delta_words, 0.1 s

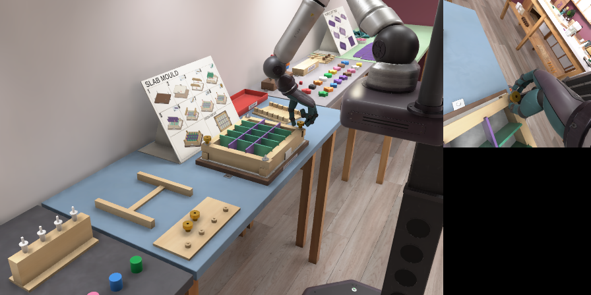R 286 578 1405, -1 100 0, 99 1 12, 32, tips 15 23 124, 24 70 125, 7 71 125, -10 40 66, -22 40 59. Base. Camera 1524, 0 44 90, 100 -1 0

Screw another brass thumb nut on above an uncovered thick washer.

R up 1 near 1 ccw 34 open 1t500500500m500500500r500500499l500500500 B500500500
